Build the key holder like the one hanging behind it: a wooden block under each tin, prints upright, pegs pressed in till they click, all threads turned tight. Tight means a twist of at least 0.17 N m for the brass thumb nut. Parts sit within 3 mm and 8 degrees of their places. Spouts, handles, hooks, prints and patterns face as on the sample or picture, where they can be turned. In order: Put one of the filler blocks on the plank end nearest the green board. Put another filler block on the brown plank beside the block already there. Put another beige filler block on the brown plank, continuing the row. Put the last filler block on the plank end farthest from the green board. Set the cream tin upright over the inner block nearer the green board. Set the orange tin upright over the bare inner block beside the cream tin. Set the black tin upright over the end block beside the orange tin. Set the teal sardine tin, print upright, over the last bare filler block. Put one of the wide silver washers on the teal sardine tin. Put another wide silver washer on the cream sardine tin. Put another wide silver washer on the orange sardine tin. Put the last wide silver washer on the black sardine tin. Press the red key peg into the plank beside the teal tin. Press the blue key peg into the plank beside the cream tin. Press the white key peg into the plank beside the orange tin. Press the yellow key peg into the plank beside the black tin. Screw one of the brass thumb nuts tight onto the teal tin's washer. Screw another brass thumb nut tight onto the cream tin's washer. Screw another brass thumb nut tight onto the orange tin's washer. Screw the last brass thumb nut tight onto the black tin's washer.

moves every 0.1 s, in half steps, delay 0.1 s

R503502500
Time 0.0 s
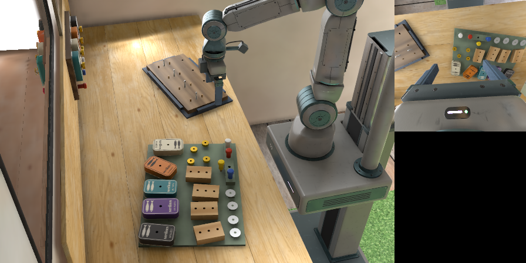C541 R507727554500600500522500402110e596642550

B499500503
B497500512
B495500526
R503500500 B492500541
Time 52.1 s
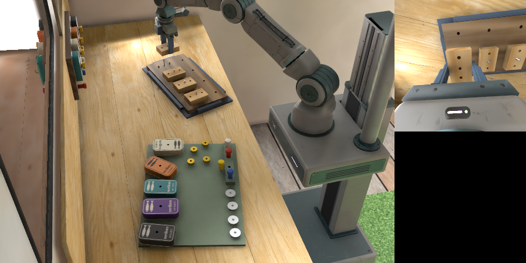C541 R463769684500600500551500414051e534690630

hold
R488514489
R475528482
R477542480500498500500
R488540489
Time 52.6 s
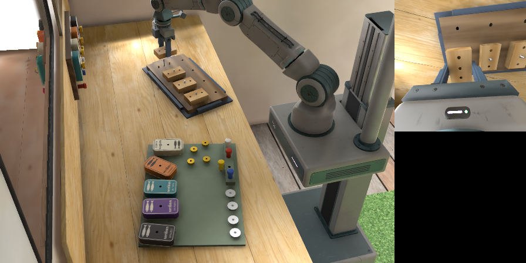C541 R459774681500600500551500414051e531694630

R499534496
R501524499
R504514499
hold
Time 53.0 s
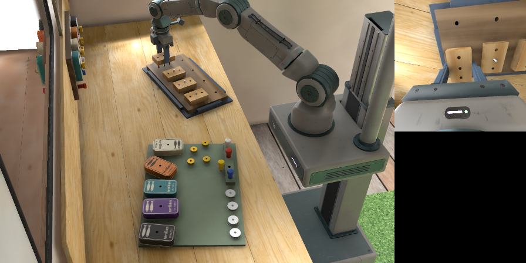C541 R459779681500600500551500414051e530696630

hold
hold
R503512500
R503526500
R503532500
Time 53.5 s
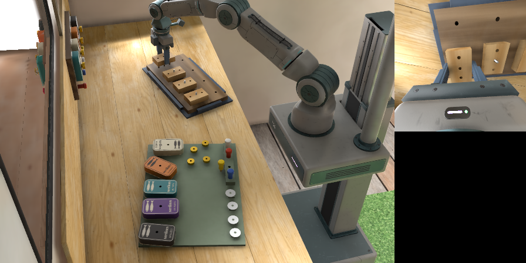C541 R459781681500600500551500414051e529697630

R504526499
R504520499
R501518499
hold
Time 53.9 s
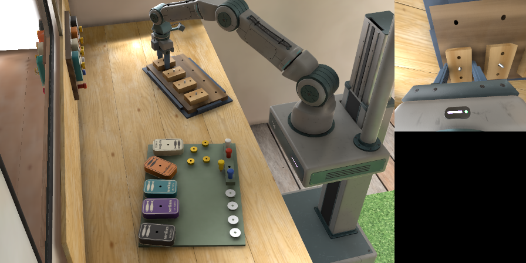C541 R459786681500600500551500414051e529699631

hold
R504504499
hold
R504504499500500500513
hold
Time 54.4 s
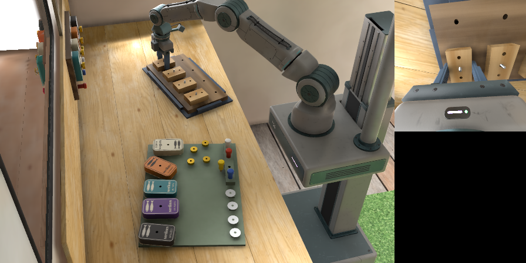C541 R459786681500600500551500414064e529699631

hold
hold
R504480499
R504454496
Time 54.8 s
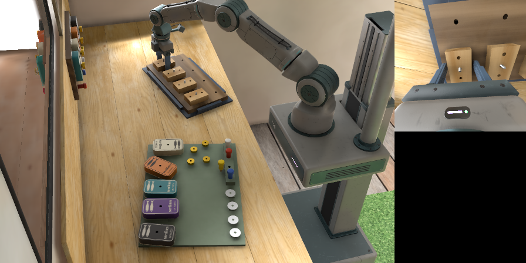C541 R459785681500600500551500414064e529698630

R505430482
R506426462500494500500
R508440431499474499500
R510460404499454499508
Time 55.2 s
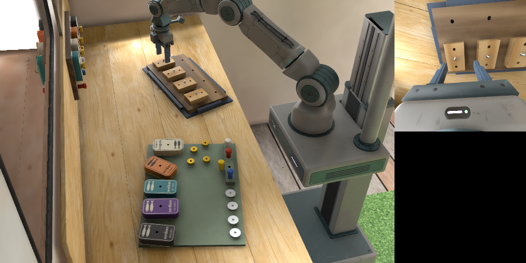C541 R459772673500600500557500418064e532687625

R513482386500440500500
R513494383500432500500
R513500383500428500500
R511500384500424500500
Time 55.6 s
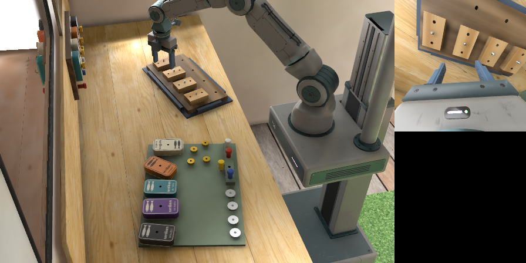C541 R461769650500600501588500452072e538674615

R513500383500422500500
R513500383499420499500
R513502383499418499500
R511502384499416499500
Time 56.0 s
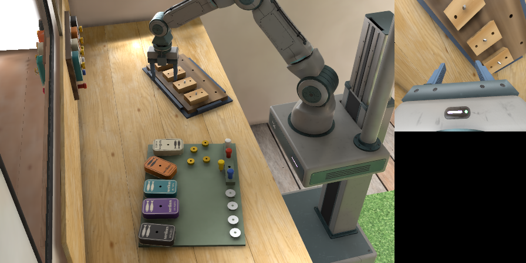C541 R463769626500600500600500507072e542666608

R513502383500416500500
R511500384500416500500
R511500384499418499500
R511500384499420499500
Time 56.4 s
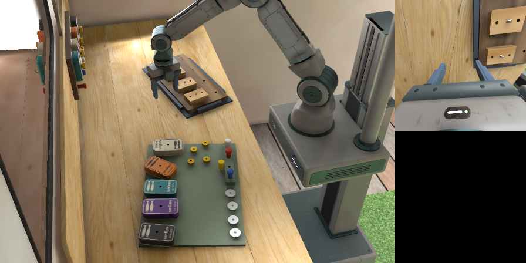C541 R466769602500600501578500562072e544663602

R510502383499422501500
R511502384499424501500
R511500384500426500500
R511502387500432500500
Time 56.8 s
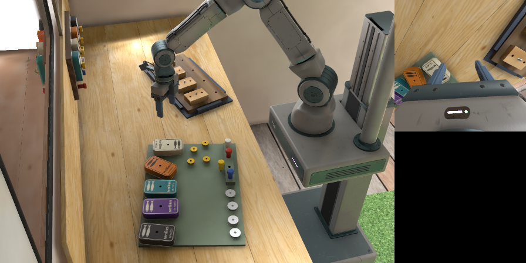C541 R468769578499600500535500594072e543662597

R511506390499440499500
R511512401499450499500
R508520428500466500500
R506524456500482500500
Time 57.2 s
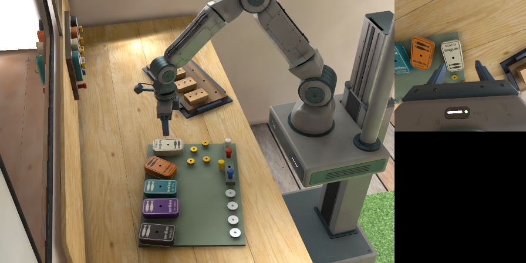C541 R469771558500600500499500600072e539664592

R505518482
hold
hold
hold
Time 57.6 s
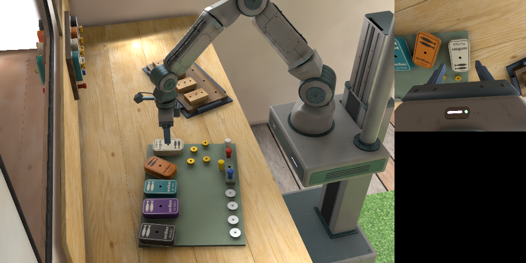C541 R470773556500600500496500600072e538665591

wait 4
R501500501
hold
hold
hold
R503522500
R501546499500502500500
